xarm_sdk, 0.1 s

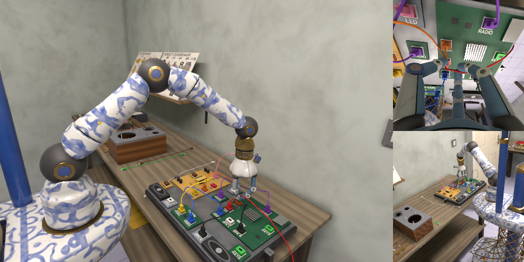R 552 -204 117, -2 -5 -100, -39 -92 5, 16, tips 0 -32 147, 6 3 146, -8 4 147. Base. Camera 17 -637 588, 57 75 -33, 80 -60 2
arm.set_servo_cartesian([551.6, -204.1, 117.1, 177.1, 0.0, -23.0])
arm.set_gripper_position(96)
arm.move_thumb(0.0, -31.9, 146.6)
arm.move_index(6.5, 2.5, 145.9)
arm.move_middle(-8.4, 3.8, 146.8)
base.move(0.0, 0.0, 0.0)

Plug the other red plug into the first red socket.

arm.set_servo_cartesian([562.2, -217.6, 125.6, 170.8, -9.4, -23.6])
arm.set_gripper_position(81)
arm.move_thumb(0.0, -31.6, 146.1)
arm.move_index(5.4, 3.3, 145.8)
arm.move_middle(-4.9, 3.0, 145.7)
base.move(0.0, -0.1, 0.0)
